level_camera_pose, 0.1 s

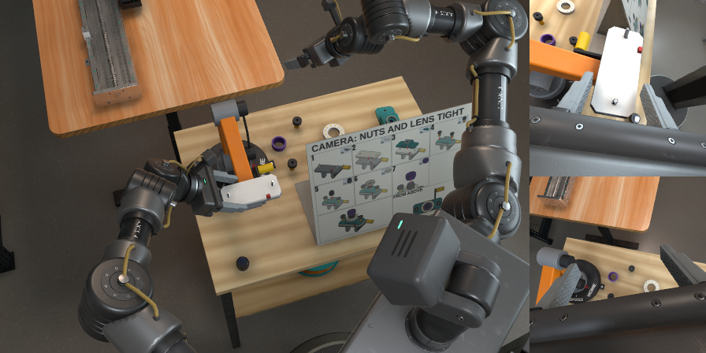R 104 952 858, -42 76 49, 76 0 65, 110. L -63 1083 557, 71 67 22, 30 0 -95, 66. Base. Camera 1308, 0 87 48, 100 0 0
R526738465458576549576500565110 L484771389571567522530500405066 B500500500

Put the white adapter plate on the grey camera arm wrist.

L484771389571567522530500405069
